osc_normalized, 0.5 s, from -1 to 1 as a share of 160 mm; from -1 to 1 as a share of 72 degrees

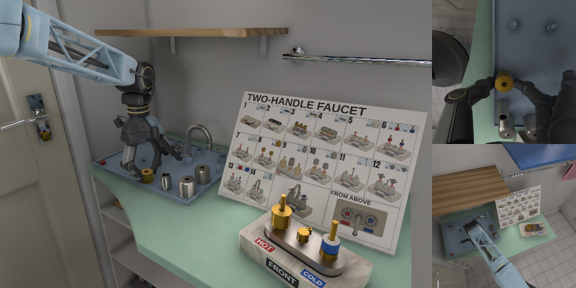R 669 197 861, 0 1 -100, 100 7 0, 33, tips 0 -29 176, 30 119 162, 0 27 178, -30 116 164. Camera 249 -393 1250, 72 56 -40, 61 -79 -1

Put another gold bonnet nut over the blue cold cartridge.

[-0.001, -0.013, 0.054, 0.000, 0.000, 0.000, 0.76, 0.000, 0.008, -0.003, 0.000, -0.067, 0.043, 0.000, -0.006, -0.002, 0.000, -0.047, 0.028]
